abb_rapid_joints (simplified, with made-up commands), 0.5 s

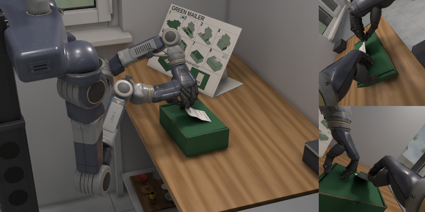R joints -27 3 -23 112 -62 -67 59, 473 -27 950, 66 -5 -75, 74 -14 66, 0, tips 15 41 123, 20 50 125, 5 51 124, -13 47 121, -27 49 109. L joints 17 45 -34 76 61 -99 -57, 501 70 892, -5 1 -100, -5 100 1, 34, tips 15 -22 124, 21 -72 126, 4 -71 125, -13 -72 122, -27 -74 109. Torso joints 565. Base. Camera -191 -1319 1769, 35 79 -50, 91 -41 0
T_ROB_R: MoveAbsJ [-26.5,3.3,-23.2,112.0,-62.4,-67.2,59.5], v10, fine, tool0;
T_ROB_R: g_MoveTo 0.0;
T_ROB_R: Set_thumb [14.9,40.9,122.8];
T_ROB_R: Set_index [20.0,49.9,124.9];
T_ROB_R: Set_middle [4.9,51.2,124.3];
T_ROB_R: Set_ring [-12.5,47.1,121.3];
T_ROB_R: Set_little [-27.4,49.2,109.5];
T_ROB_L: MoveAbsJ [17.0,45.4,-33.9,75.5,60.6,-98.5,-57.4], v10, fine, tool0;
T_ROB_L: g_MoveTo 33.7;
T_ROB_L: Set_thumb [14.9,-22.5,124.4];
T_ROB_L: Set_index [21.1,-71.5,125.7];
T_ROB_L: Set_middle [3.5,-70.9,125.1];
T_ROB_L: Set_ring [-12.6,-72.1,121.5];
T_ROB_L: Set_little [-27.3,-73.5,109.1];
Set_torso [565.4];
Set_base [0.0,0.0,0.0];

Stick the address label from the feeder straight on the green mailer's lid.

T_ROB_R: MoveAbsJ [-25.0,2.5,-22.0,113.7,-58.4,-62.8,55.6], v20, fine, tool0;
T_ROB_R: Set_thumb [18.0,63.9,112.0];
T_ROB_R: Set_index [19.4,31.3,115.2];
T_ROB_R: Set_middle [5.0,43.6,119.8];
T_ROB_R: Set_ring [-12.5,47.4,121.3];
T_ROB_R: Set_little [-27.5,49.4,109.4];
T_ROB_L: MoveAbsJ [17.3,44.6,-33.9,74.6,60.5,-97.9,-58.7], v10, fine, tool0;
T_ROB_L: g_MoveTo 46.5;
T_ROB_L: Set_thumb [12.1,-10.4,125.4];
T_ROB_L: Set_index [21.1,-71.4,125.7];
T_ROB_L: Set_middle [3.7,-72.1,125.6];
T_ROB_L: Set_ring [-12.5,-71.4,121.5];
T_ROB_L: Set_little [-27.2,-73.6,109.1];
Set_base [0.0,-0.1,0.0];
